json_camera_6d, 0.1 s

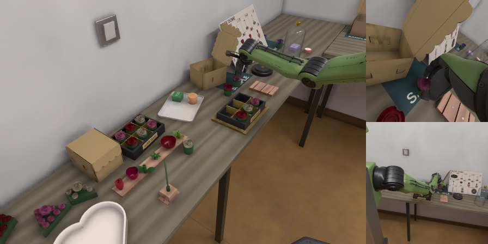R 268 -223 1314, -8 75 66, 25 -63 74, 38, tips 15 21 125, 24 74 125, 6 74 125, -10 40 66. Base. Camera 723, -4 -77 -63
{"arm": {"position": [0.268, -0.223, 1.314], "rotation": [-0.966, -0.221, 0.134, 0.246, -0.626, 0.740], "gripper": 0.038, "thumb": [0.015, 0.021, 0.125], "index": [0.024, 0.074, 0.125], "middle": [0.006, 0.074, 0.125], "ring": [-0.010, 0.040, 0.066]}, "base": [0.000, 0.000, 0.000]}

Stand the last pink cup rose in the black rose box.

{"arm": {"position": [0.268, -0.223, 1.314], "rotation": [-0.966, -0.222, 0.132, 0.245, -0.625, 0.741], "gripper": 0.031, "thumb": [0.016, 0.027, 0.124], "index": [0.023, 0.072, 0.125], "middle": [0.006, 0.071, 0.125], "ring": [-0.010, 0.040, 0.063]}, "base": [0.000, 0.000, 0.000]}
